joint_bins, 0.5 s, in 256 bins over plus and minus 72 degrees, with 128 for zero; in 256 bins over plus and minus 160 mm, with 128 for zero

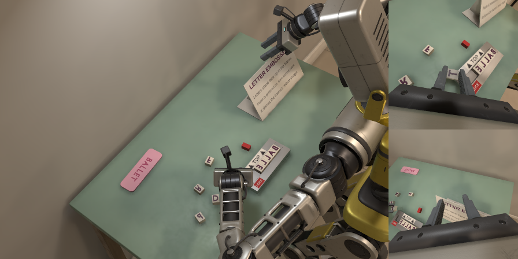R joints 73 62 -65 128 -115 65 36, 465 -153 224, 60 38 -71, 53 -85 0, 44. L joints 68 85 -99 134 -110 28 -5, 344 195 65, 38 -56 -73, -83 -56 0, 27. Torso joints 389. Base. Camera -185 870 1445, 42 -42 -80, -79 -61 -9

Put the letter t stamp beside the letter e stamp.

128 128 128 128 128 128 128 102 137 114 121 118 182 146 50 51 128 128 128 128
